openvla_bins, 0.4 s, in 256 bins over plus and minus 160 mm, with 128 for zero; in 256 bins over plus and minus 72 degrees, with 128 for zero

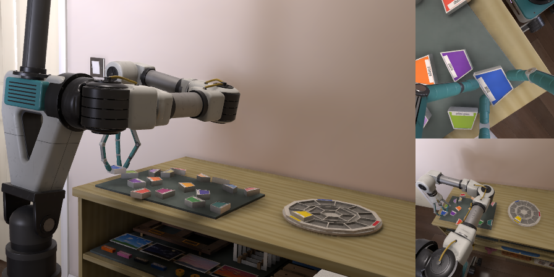R -278 86 1699, -4 98 19, -98 -8 20, 34, tips 0 -15 200, 36 20 200, -13 7 200. Base. Camera 494, 4 -98 -19

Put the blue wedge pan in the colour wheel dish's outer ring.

182 132 119 128 121 127 28 128 128 128 128 128 128 128 128 128 128 128 128
